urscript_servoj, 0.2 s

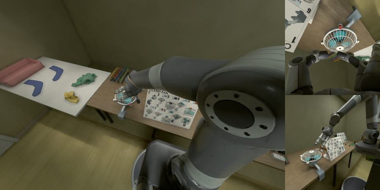R joints -41 9 10 123 -27 26 -66, 425 402 275, 37 28 -89, -61 80 0, 24, tips 0 -24 157, 30 121 160, 0 23 160, -30 122 159. Torso joints 809. Base. Camera 10 181 851, 58 20 -79, 32 -95 0
servoj([-0.7225, 0.1535, 0.1764, 2.1446, -0.4706, 0.4614, -1.1519])
rq_move(215)
set_thumb([0.000, -0.024, 0.157])
set_index([0.030, 0.121, 0.160])
set_middle([0.000, 0.023, 0.160])
set_ring([-0.030, 0.122, 0.159])
set_torso([0.809])
set_base([0.000, 0.000, 0.0000])

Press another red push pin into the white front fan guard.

servoj([-0.6686, 0.1253, 0.1531, 2.0951, -0.4505, 0.5683, -1.1870])
rq_move(214)
set_thumb([0.000, -0.025, 0.158])
set_index([0.030, 0.124, 0.157])
set_ring([-0.030, 0.124, 0.158])
set_base([0.000, 0.000, -0.0004])
